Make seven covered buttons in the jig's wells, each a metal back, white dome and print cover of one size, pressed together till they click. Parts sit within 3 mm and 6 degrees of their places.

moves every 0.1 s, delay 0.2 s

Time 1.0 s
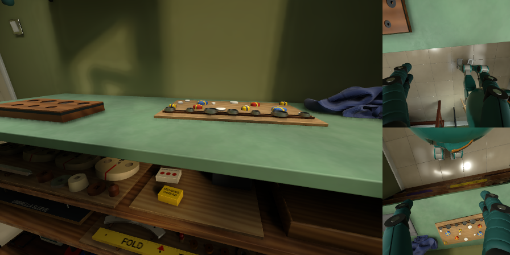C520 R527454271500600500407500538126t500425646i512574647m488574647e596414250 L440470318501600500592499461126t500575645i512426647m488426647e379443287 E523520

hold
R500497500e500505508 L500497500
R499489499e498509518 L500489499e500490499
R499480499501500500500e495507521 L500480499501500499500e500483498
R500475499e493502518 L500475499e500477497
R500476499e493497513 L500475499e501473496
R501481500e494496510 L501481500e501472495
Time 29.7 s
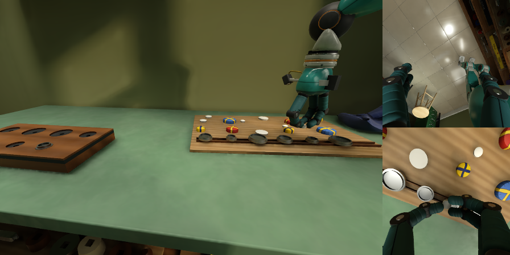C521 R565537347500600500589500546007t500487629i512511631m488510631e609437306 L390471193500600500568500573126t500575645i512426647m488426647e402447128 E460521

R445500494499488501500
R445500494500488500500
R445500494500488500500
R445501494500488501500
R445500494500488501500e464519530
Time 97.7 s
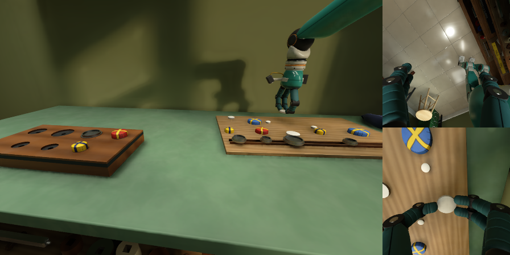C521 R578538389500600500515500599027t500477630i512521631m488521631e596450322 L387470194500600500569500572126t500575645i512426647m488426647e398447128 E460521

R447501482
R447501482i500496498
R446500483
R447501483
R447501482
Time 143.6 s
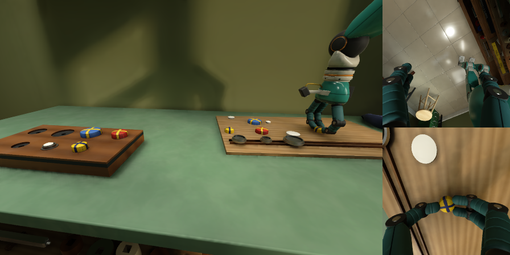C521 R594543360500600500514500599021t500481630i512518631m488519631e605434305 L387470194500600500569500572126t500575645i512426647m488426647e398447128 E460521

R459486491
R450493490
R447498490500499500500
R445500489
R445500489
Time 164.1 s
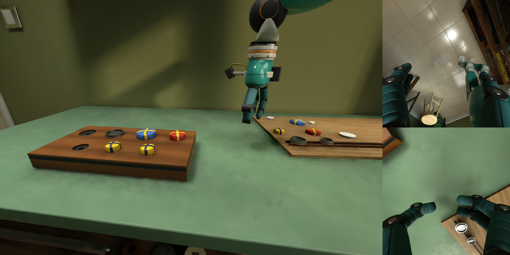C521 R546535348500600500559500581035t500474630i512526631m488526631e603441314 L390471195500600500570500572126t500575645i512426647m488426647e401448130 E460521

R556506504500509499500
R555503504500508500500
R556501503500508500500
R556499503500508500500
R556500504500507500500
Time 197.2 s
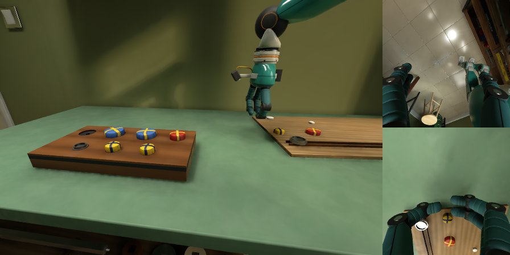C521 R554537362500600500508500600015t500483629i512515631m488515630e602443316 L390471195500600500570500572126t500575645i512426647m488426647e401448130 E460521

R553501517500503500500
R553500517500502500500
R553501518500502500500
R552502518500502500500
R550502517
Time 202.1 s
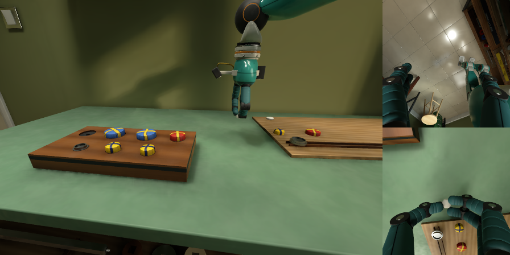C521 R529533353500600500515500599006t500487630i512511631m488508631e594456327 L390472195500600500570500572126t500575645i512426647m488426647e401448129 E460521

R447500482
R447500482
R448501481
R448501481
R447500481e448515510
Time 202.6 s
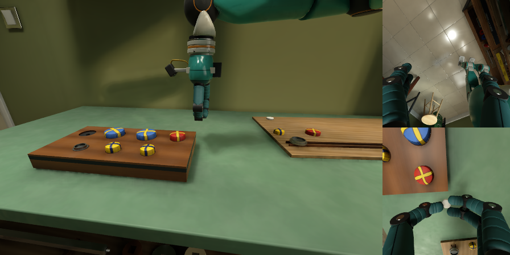C521 R500532343500600500515500599006t500487630i512511631m488508631e572471339 L390472195500600500570500572126t500575645i512426647m488426647e401448129 E460521

R447500482
R448500482m500498499
R449501482
R449502481
R451503482
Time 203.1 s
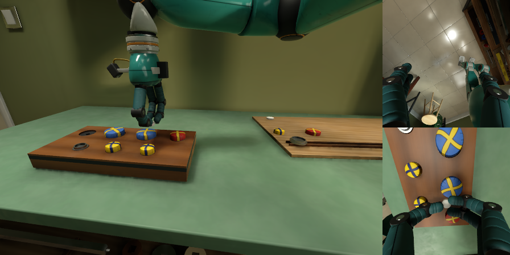C521 R472532333500600500515500599006t500487630i512511631m488508631e543478342 L390471195500600500570500572126t500575645i512426647m488426647e401448130 E460521

R457503485
R465504488
R476503491e477499492
R485502494
R493501497
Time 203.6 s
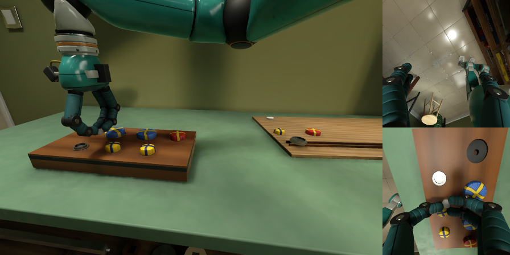C521 R449534325501600500514500599006t500487630i512511631m488508631e522480337 L390471195500600500570500572126t500575645i512426647m488426647e401448129 E460521

hold
hold
R500500501
hold
hold
hold
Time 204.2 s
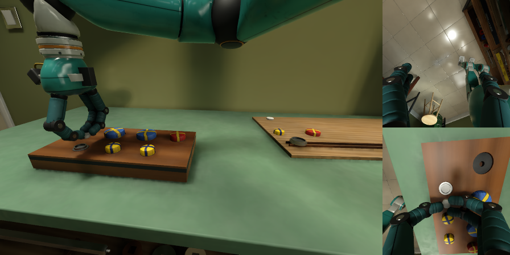C521 R446535324500600500514500599006t500487630i512511631m488508631e520481336 L390472195500600500570500572126t500575645i512426647m488426647e401448129 E460521

R495503500
R491505501
R489506501
R490507501
R494508501
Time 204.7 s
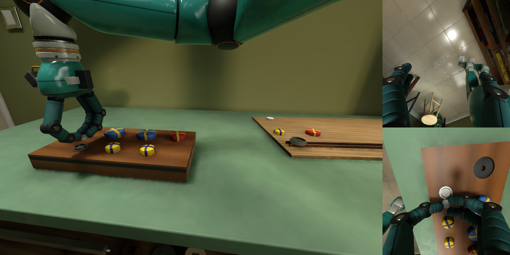C521 R443536325500600500514500599006t500487630i512511631m488508631e517481335 L390472195500600500570500572126t500575645i512426647m488426647e401448129 E460521

R497507501
R499506500
R500505500
R500505500
R500504500t500503498m500499500
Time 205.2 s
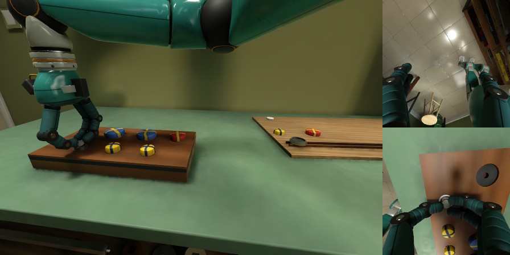C521 R441540325500600500514500599006t500487630i512511631m488508631e516483334 L390472195500600500570500572126t500575645i512426647m488426647e401448129 E460521

Rt500501499i500499499
R500500500t500499500i500501500m500501500
Rt500497500i500502500m500502500
Rt500496500i500504500m500504500
Ri500503500
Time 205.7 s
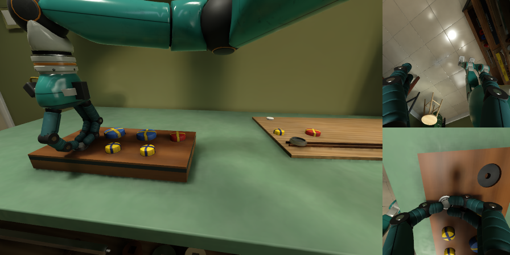C521 R441541325500600500514500599007t500486630i512512631m488509631e516484334 L390472195500600500570500572126t500575645i512426647m488426647e401449129 E460521

hold
hold
hold
R501495500
R503489501
R511484503500501500500t500501500m500503500
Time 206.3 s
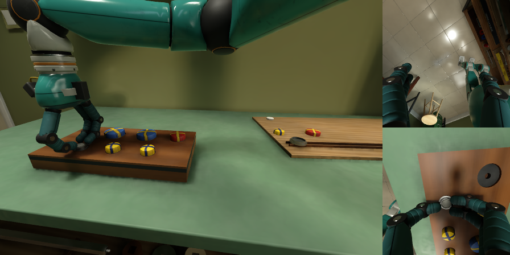C521 R441540325500600500514500599014t500483630i512515631m488512631e516483334 L390472195500600500570500572126t500575645i512426647m488426647e401449129 E460521

R521483506t500498500i500503500m500506500
R534487510500501500500t500493500i500508500m500510500
R544492513500502500500e543493515
R550496514500503500500t500495500
R552499514499503499500
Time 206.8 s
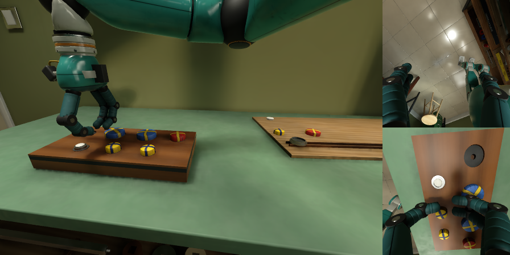C521 R455533329500600501516500599026t500478630i512520631m488520631e530480339 L390472195500600500570500572126t500575645i512426647m488426647e401449129 E460521

R552500515499503499500
R551500515500503500500
R552500515500503500500
R552500514500504499500
R551500514500504499500e549481492
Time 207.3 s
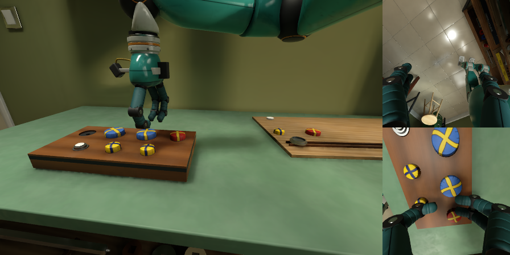C521 R484532337499600500522500598030t500476630i512523631m488523631e559476341 L390471195500600500570500572126t500575645i512426647m488426647e401448129 E460521

R551500515500504500500
R552500515499504500500
R552500515499504499500
R552500515500504499500
R552501514500504500500
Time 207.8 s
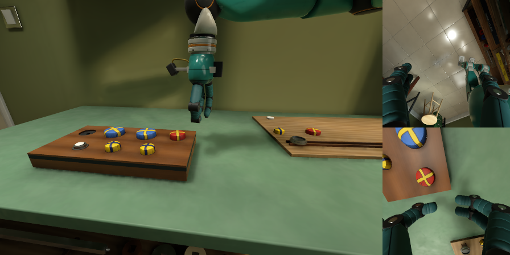C521 R511531345500600500529500596030t500476630i512523631m488523631e584463334 L390470195500600500569500572126t500575645i512426647m488426647e401448130 E460521

R551503514500503500500
R551506515500503500500
R551508515500503500500
R551509514500503500500
R550510514500503500500
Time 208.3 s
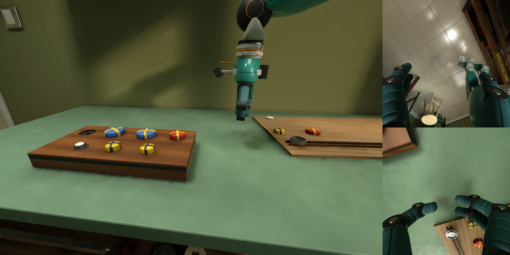C521 R540534352500600500536500593030t500476630i512523631m488523631e601447319 L390471195500600500570500572126t500575645i512426647m488426647e401448130 E460521

R548510513500503500500
R541509512
R533507509
R523505506
R515503504
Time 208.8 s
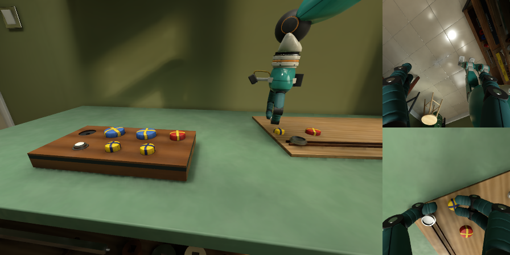C521 R563539358499600500539500592030t500476630i512523631m488523631e604438312 L390471195500600500570500572126t500575645i512426647m488426647e401448130 E460521

R507502502
hold
hold
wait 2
R499506500
R498512499
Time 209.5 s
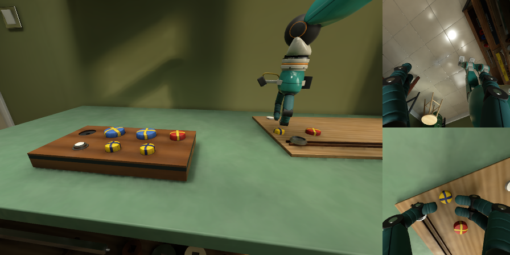C521 R567540359500600500539500592030t500476630i512523631m488523631e604437311 L390471195500600500570500572126t500575645i512426647m488426647e401448130 E460521

R498514499
R499513499
R500511500
R500507500t500506500i500496500m500495500
R500503501t500507500i500495500
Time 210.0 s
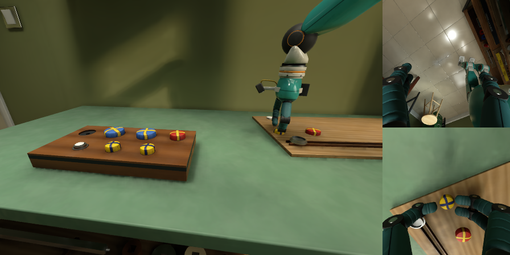C521 R566546359500600500539500592030t500476630i512523631m488523631e603441314 L390471195500600500570500572126t500575645i512426647m488426647e401448130 E460521

R500502500i500495500m500494500
R500501500t500501500i500495500m500497500
Rt500497500i500498500m500499499
Rt500502497i500496498m500495497
Rt500508495i500493496m500492496
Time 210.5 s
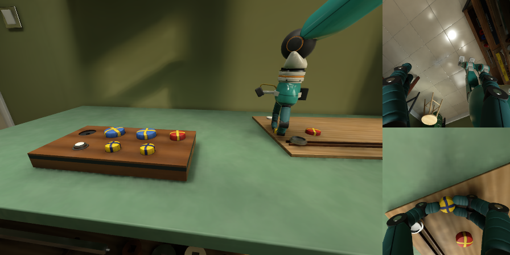C521 R566548359500600500539500592021t500480630i512518631m488519632e603441314 L390471195500600500570500572126t500575645i512426647m488426647e401448130 E460521

R500500500t500513493i500491495m500490495
R500495500t500511495i500492496m500491496
R499488500t500509496i500493497m500492497
R491481497
R481478494500499499500
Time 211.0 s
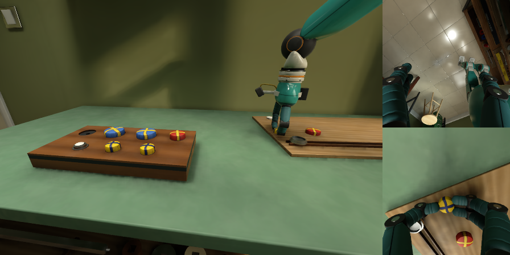C521 R566545359500600500539500592021t500480629i512517631m488518631e603439314 L390470195500600500569500572126t500575645i512426647m488426647e401448130 E460521

R467480491500497499500
R456484488500495500500
R449488486500494500500
R447490485500494500500
R447491485500493500500
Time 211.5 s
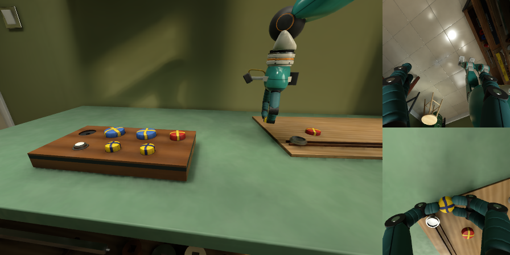C521 R550536354500600500534500594021t500480629i512518631m488518631e602442316 L390471195500600500570500572126t500575645i512426647m488426647e401448130 E460521

R447492485499492500500e482532526
R446495485499492500500e474532528
R446497485500492500500e467532528
R447499484500492500500e461535526
R446500484500492501500e457532523
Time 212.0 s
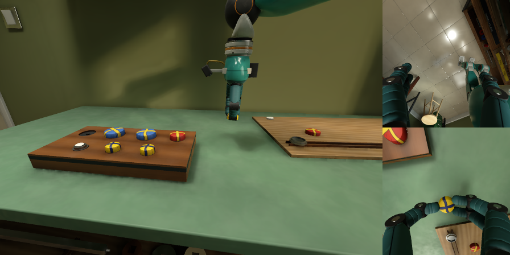C521 R521532346500600500521500598021t500480629i512518631m488518631e590460330 L390471195500600500570500572126t500575645i512426647m488426647e401449130 E460521

R446500485500492501500e453527519
R446500485500491500500e448524516
R447501484500491500500e446520512
R447502484500492500500
R446499485500493500500
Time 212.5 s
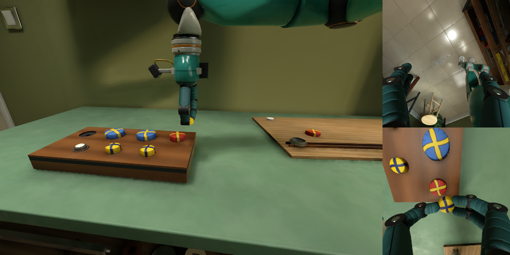C521 R492533338500600500505500600021t500480629i512518631m488518631e564475340 L390472195500600500570500572126t500575645i512426647m488426647e401449129 E460521

R447500485500493500500
R447501484500494501500
R450502485500495501500
R456503487500496501500
R465504490500497500500t500510495i500491495m500491496
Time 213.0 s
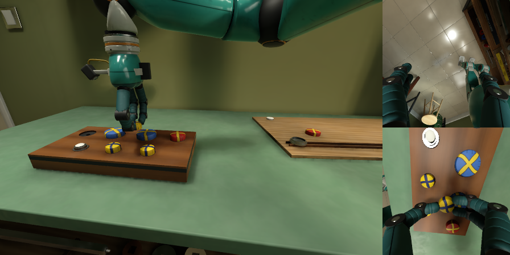C521 R463533330500600500492500600021t500480629i512518631m488518631e534481340 L390472195500600500570500572126t500575645i512426647m488426647e401448129 E460521

R475503493t500511494m500490495
R485502496t500509496i500492496m500492497
R493501498501500501500
R498500499
Rm500492496
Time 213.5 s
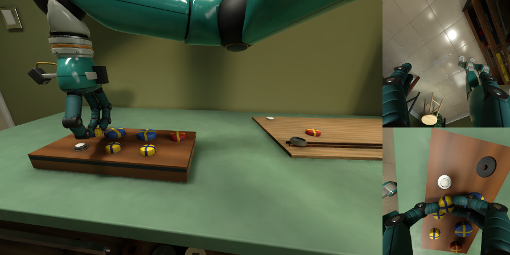C521 R449534326501600500489500599021t500480629i512518631m488518631e522482337 L390472195500600500570500572126t500575645i512426647m488426647e401448129 E460521

hold
hold
R493503499
R486505498e487499495
R484507497e485499494
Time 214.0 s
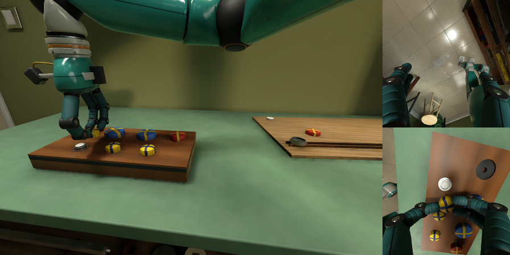C521 R447535326500600500489500599021t500480629i512518631m488518631e521482336 L390472195500600500570500572126t500575645i512426647m488426647e401448129 E460521

R486507497
R491508498
R495507500
R498507500
R500507500
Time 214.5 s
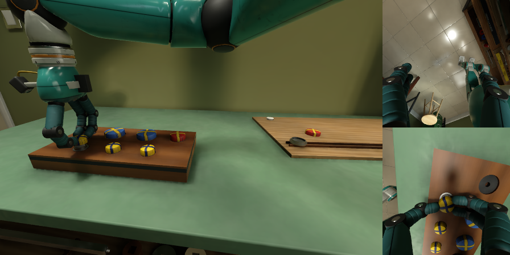C521 R441539325500600500489500599021t500480629i512518631m488518631e516483334 L390472195500600500570500572126t500575645i512426647m488426647e401449129 E460521

R500508500
R500508500
R500509500
R501511500t500510495i500491495m500490496
R500511500t500512495i500490495m500489496
